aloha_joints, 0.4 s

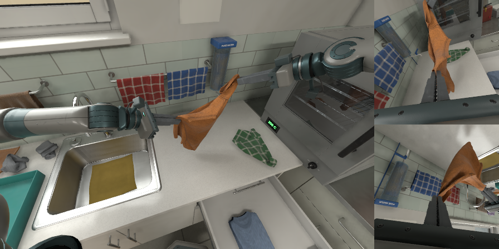R joints 139 43 -145 117 -21 5 -48, 653 -120 1362, 49 70 -52, -83 56 -3, 2. L joints 74 62 -83 140 39 -43 33, 549 113 1227, 58 -64 -50, -80 -55 -23, 3. Torso joints 900. Base. Head 8 45. Camera 136 12 1628, 70 10 -71, 14 -99 0
[1.289, 1.078, -1.444, 2.452, 0.685, -0.743, 0.571, 0.02, 2.422, 0.749, -2.527, 2.040, -0.360, 0.085, -0.843, 0.02, 0.900, 0.000, 0.000, 0.000, 0.139, 0.784]

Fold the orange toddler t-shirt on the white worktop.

[1.005, 1.066, -1.409, 2.349, 0.434, -0.457, 0.625, 0.04, 2.459, 0.735, -2.484, 2.139, -0.382, -0.013, -0.856, 0.04, 0.900, 0.000, 0.000, 0.000, 0.138, 0.785]
